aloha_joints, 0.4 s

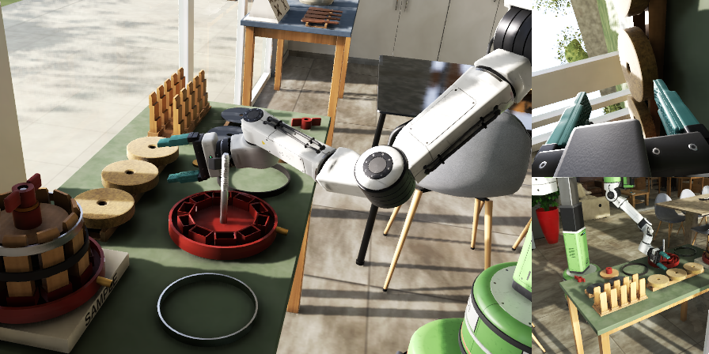R joints -1 47 80 83 21 -46 18, 859 -482 89, 80 -55 -24, -20 14 -97, 82. Torso joints 460. Base. Camera 1296 647 692, -47 -75 -47, -86 50 7
[-0.009, 0.826, 1.398, 1.455, 0.371, -0.804, 0.309, 0.87, 0.460, 0.000, 0.000, 0.000]

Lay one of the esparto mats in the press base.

[0.118, 0.850, 1.332, 1.229, 0.425, -0.688, 0.228, 0.87, 0.460, 0.000, 0.000, 0.001]
